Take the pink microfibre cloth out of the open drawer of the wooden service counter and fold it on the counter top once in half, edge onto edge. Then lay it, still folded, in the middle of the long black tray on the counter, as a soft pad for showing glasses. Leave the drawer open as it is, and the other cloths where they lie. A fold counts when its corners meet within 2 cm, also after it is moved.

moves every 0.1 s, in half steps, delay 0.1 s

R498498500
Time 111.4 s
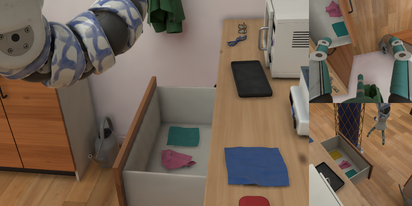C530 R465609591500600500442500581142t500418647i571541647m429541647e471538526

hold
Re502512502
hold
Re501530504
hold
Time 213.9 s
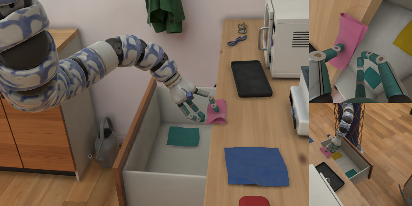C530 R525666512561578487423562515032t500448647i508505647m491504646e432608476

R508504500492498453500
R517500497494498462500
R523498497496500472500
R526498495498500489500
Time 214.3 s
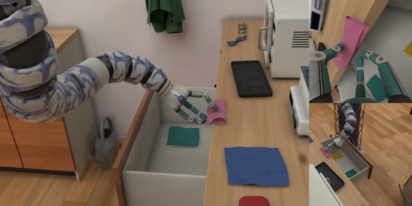C530 R528667511577562485439579511032t500448647i508505647m491504646e430616471

R524496495502500502500
R519492496504500517500
R511486496505500524500
R507480497506500530500
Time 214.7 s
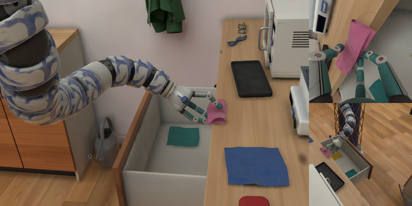C530 R531666511577563485439578512032t500448647i508505647m491504646e433615473

R504474499506500530500
R504470499507500526500
R500470500506500522500e512454521
R500470500503500515500m500500501e506462518
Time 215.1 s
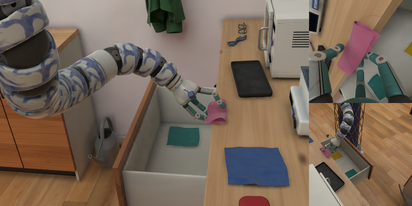C530 R532663511566574487428568514032t500448647i508505647m491505646e435608476

R500470498502500511500e505468515
R500474500500500508500
R502480498501500506500m501500499
hold
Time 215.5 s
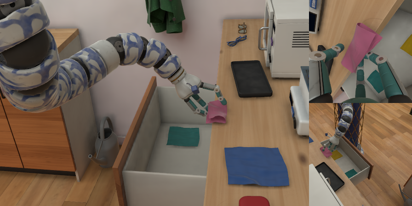C530 R532659511562578488424563515032t500448647i508505647m491505647e436603478

hold
hold
hold
Rt500511500
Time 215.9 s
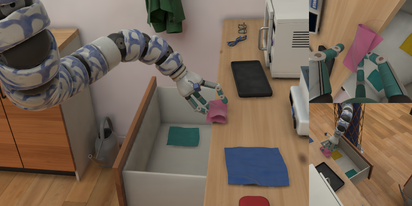C530 R532658510561579488423562515032t500448647i508505647m492505646e437603478

Rt500517502
Rt500512504
Rt500512503
Rt500516500
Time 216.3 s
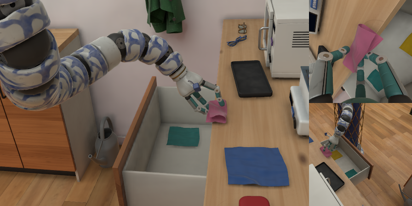C530 R532658510561579488423562515021t500464650i508505647m492505646e437603478

Rt500519498
Rt500519496
Rt500519495
Rt500515496
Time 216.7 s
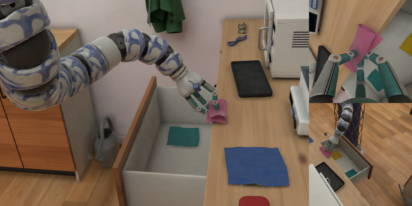C530 R532658510561579488423562515005t500488647i508505647m492505646e437603478

Rt500509497
hold
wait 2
R498480500
R502458500500498500500
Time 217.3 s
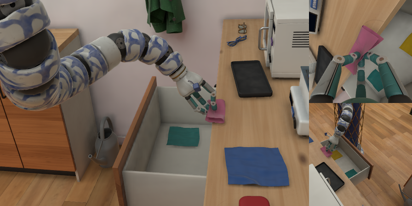C530 R532658510561579488423562515005t500491647i508508647m492507647e437603478

R514426513500496500500
R528408531500494500500
R550408562500494500500
R571422589500492500500
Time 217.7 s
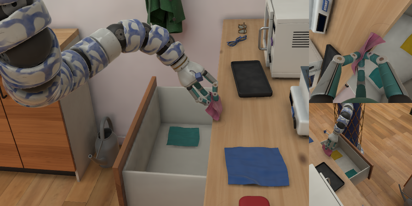C530 R536647514560579490422561513005t500491647i508508647m492507647e439597482

R585442608
R588460615500492500500
R589472609
R585484602502492500500
